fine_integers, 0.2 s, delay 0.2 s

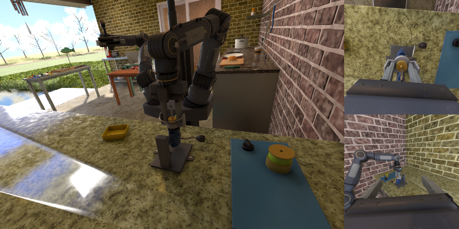R 284 -216 391, 62 78 -9, 79 -62 4, 110. L 549 206 141, 0 0 -100, 1 100 0, 37. Base. Camera 968 417 385, -80 -40 -45, -40 91 -11
28358,-21566,39128,-17590,-9008,-16463,11000,54885,20569,14070,-104,-31416,17,3717,0,0,0

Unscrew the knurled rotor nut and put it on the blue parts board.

28353,-21545,39137,-17590,-9021,-16470,11000,54844,20633,13944,-70,-31427,17,17,-5,-15,-4
